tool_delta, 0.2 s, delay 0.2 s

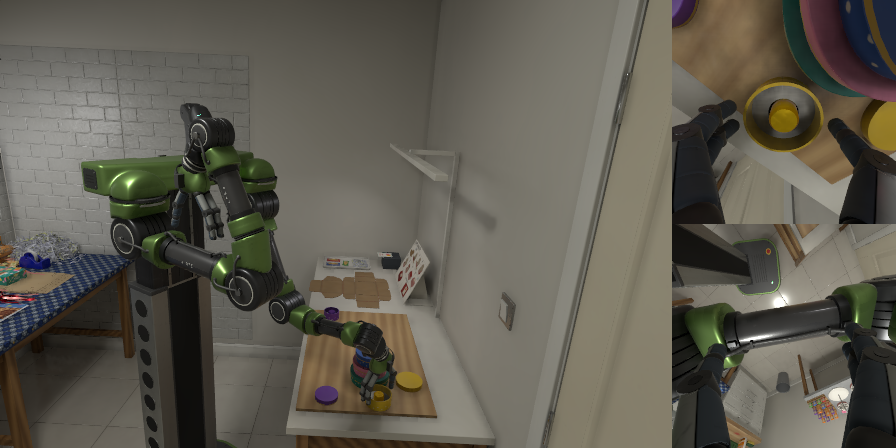R -329 283 938, 0 100 0, 85 0 -52, 126, tips 0 -75 146, 12 74 147, -12 74 147. L 183 889 1141, 0 100 0, 78 1 63, 100, tips 0 59 146, 12 -59 147, -12 -58 147. Base. Camera 1742, 1 27 96, 100 -4 0

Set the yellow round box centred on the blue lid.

R500500500 L500501511500500500486t500492500i500507500m500508500 B500500500
